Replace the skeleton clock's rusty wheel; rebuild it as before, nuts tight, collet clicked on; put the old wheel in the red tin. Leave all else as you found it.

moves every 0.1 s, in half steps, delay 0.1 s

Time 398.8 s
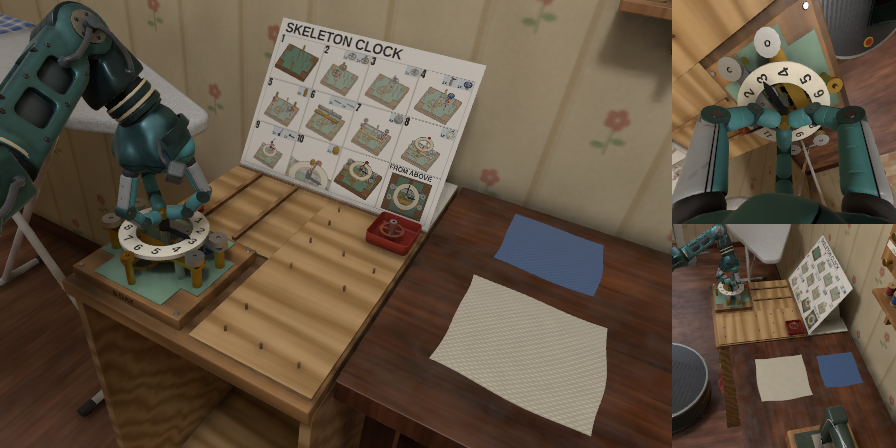C535 R449604393500600500400500496009t500487636i511507636m489506636e426560328

R500490500
R500488500
hold
hold
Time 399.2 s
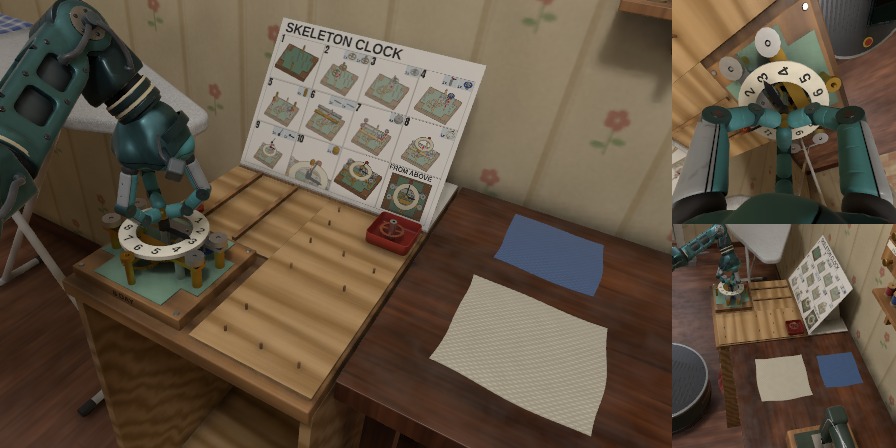C535 R449602393500600500400500496009t500487636i511507636m489506635e426560328

hold
Rm505497497
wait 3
Rt500502499i497498498m502498499
Rt500500499i499500500m501500500
Rt500499500i501501500m499501500
Rt500498500i502501500m498501500
Rt500497501i503502500m497502500
R500500500t500495500i504503500m496503500
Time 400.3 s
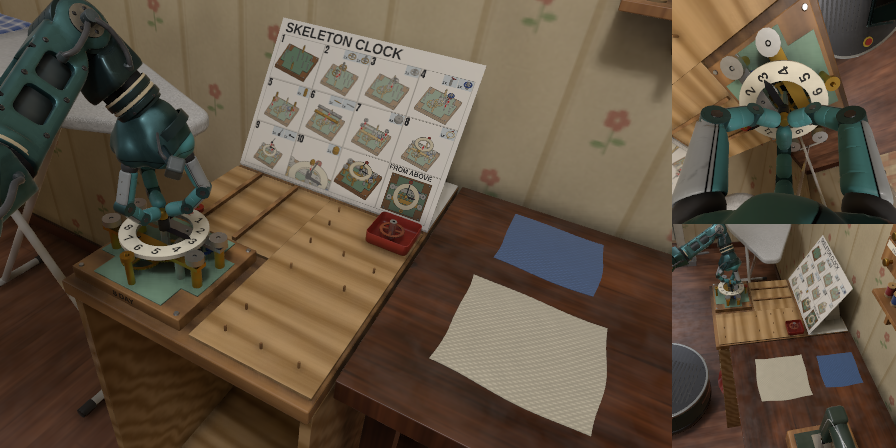C535 R449602393500600500400500496011t500486636i512507636m488507636e426560328

Rt500490500i509505500m491505500
Rt500486500i512507500m487507500
Rt500484504i515509506m484509506
Rt500485510i516509513m483510513
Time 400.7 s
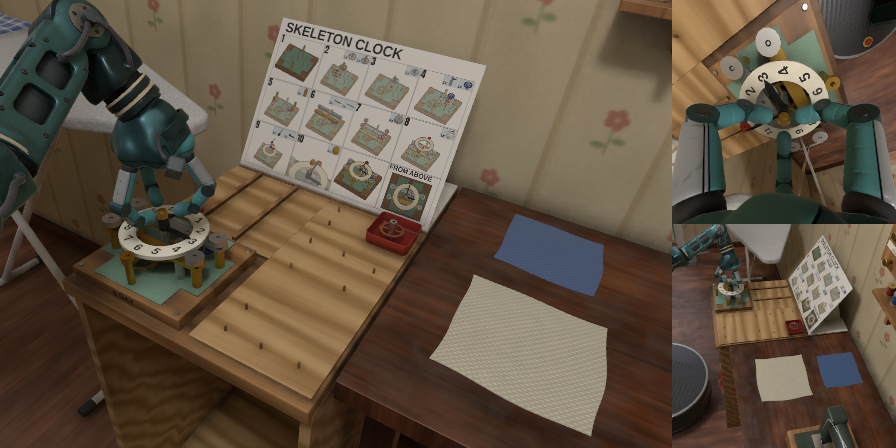C535 R449602393500600500400500496034t500474636i522513636m479512636e426560328

Rt500485514i513508514m489506513
Rm492505510
hold
hold
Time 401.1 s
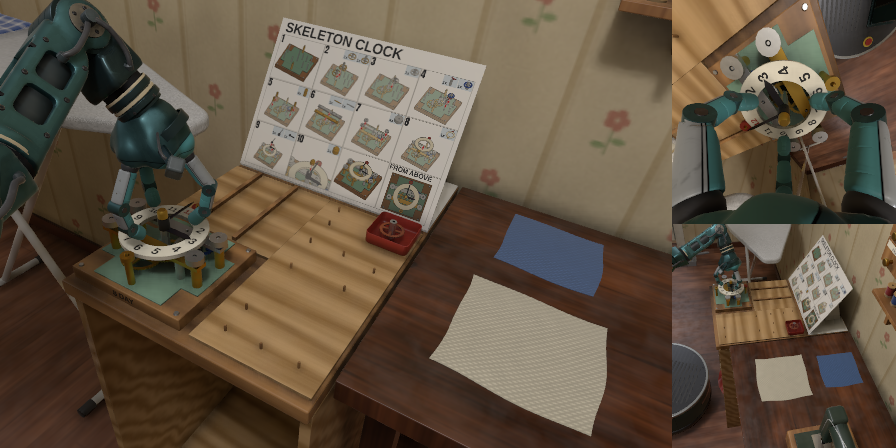C535 R449602393500600500400500496068t500457650i537521651m464521650e426560328

hold
hold
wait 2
R500490500
R500476500
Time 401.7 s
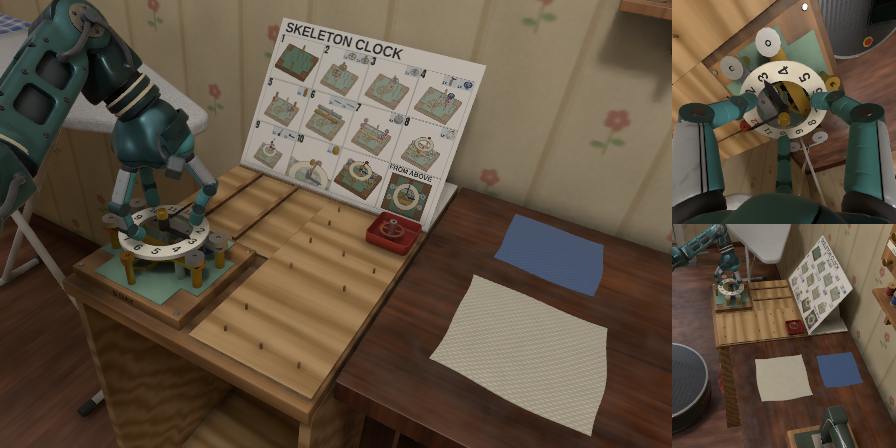C535 R449602393500600500400500496070t500457651i537522651m463522651e426560328

R506458491500496500500
R516440477500490500500
R527426459500482500500
R534418444500474500500
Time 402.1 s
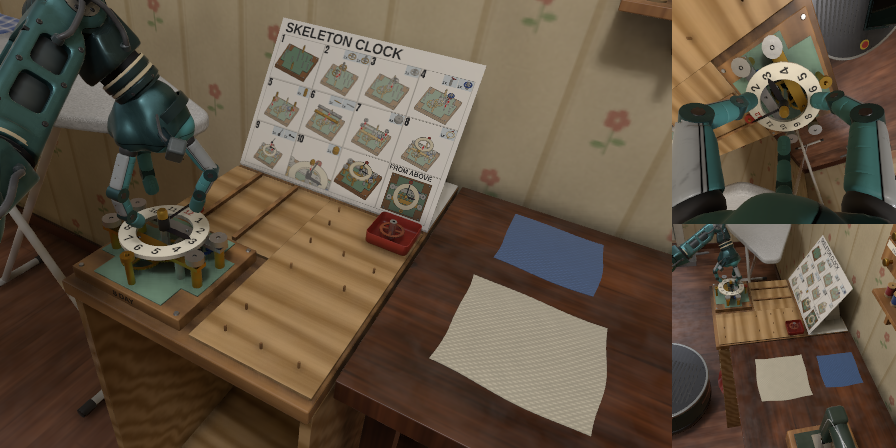C535 R450594391500600500400500493070t500457651i537522651m463522651e427560328

R538420439500472500500
R538428442500474500500
R530450455497480500500
R518484473497488500500
